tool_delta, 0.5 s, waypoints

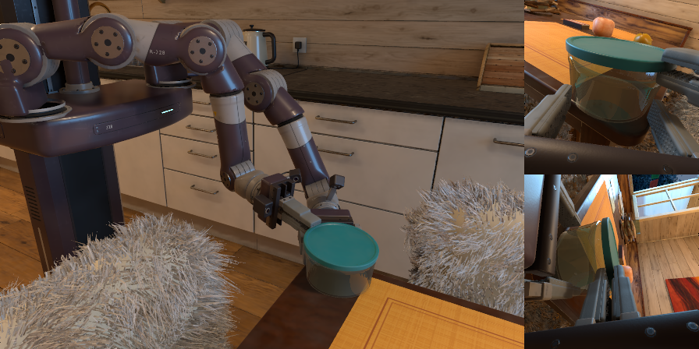R 90 361 645, 64 15 -76, 9 -99 -11, 9. L 136 422 636, -1 14 -99, -100 -2 1, 94. Camera 1197, 0 37 93, 100 0 0

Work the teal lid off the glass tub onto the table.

R448533526514489504491 L500499489501500501500
